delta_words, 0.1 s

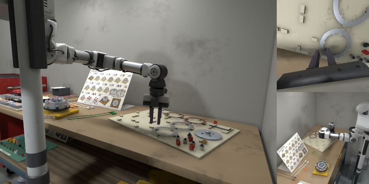R 85 243 764, -1 100 0, 95 1 -30, 23. Base. Camera 299, 1 14 99, 100 -4 0

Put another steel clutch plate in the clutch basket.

R left 1 down 7 B500500500
